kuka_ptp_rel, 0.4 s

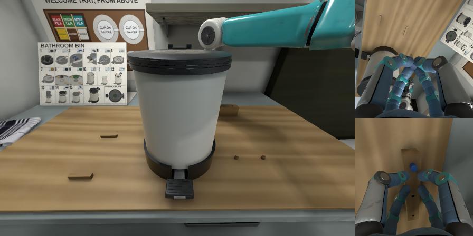R joints 74 18 -61 50 63 -79 89, 617 -99 79, 21 1 -98, 70 -70 14, 21, tips 0 -18 123, 17 0 123, 0 17 123, -17 0 123. L joints 115 78 -85 111 -69 89 127, 423 271 387, 22 0 -98, 33 94 8, 5, tips 0 9 122, 10 0 122, 0 -10 122, -9 0 122. Torso joints 517. Base. Head 0 32. Camera 166 0 273, 85 0 -52, 0 -100 0

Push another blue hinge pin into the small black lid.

R: PTP_REL {A1 0.23, A2 -3.92, A3 -0.28, A4 -5.91, A5 -0.68, A6 2.28, A7 -1.52}
R: GRIP(21.7)
L: PTP_REL {A1 0.03, A2 -0.06, A3 0.00, A4 -0.01, A5 0.01, A6 0.02, A7 0.06}
L: GRIP(0.0)
